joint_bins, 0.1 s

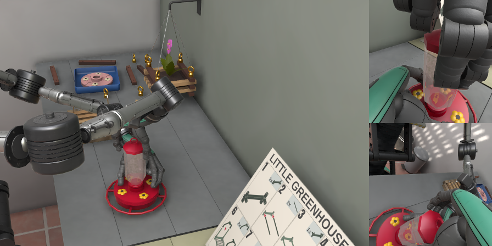R joints 113 42 -111 84 -40 80 85, 484 -137 158, 4 2 -100, -59 81 0, 67, tips 15 6 124, 24 87 125, 6 88 125, -10 40 64, -22 40 57. L joints 55 21 -63 88 70 -41 27, 495 -132 45, -29 -60 -75, -85 52 -8, 76, tips 25 -2 125, 24 -93 125, 11 -94 124, -10 -41 64, -21 -40 58. Torso joints 230. Base. Camera 233 -1127 881, 31 79 -53, 93 -36 2

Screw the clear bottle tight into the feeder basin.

129 114 124 116 125 148 94 178 128 128 128 128 128 128 128 128 128 128 128 128 128 128 128 128 128 128 128 128 128 128 202 128 128 128 128 128 128 128 128 128 128 128 128 128 128 128 128 128 128 128
